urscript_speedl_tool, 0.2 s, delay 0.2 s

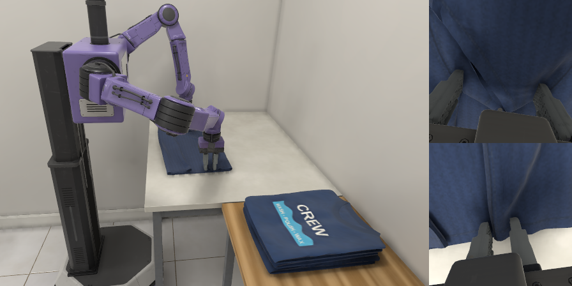R 16 616 1058, 0 100 0, 98 0 18, 26. L -119 621 1443, 0 100 0, 99 0 15, 94. Base. Camera 638, 2 44 90, 100 -6 0

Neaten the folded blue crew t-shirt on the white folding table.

speedl(in_tool([-0.003, -0.045, -0.006, 0.00, 0.00, 0.00]), a=5) # right
rq_move(174) # right
speedl(in_tool([0.000, 0.000, 0.000, 0.00, 0.00, 0.00]), a=5) # left
rq_move(1) # left
set_base([0.000, 0.000, 0.00])
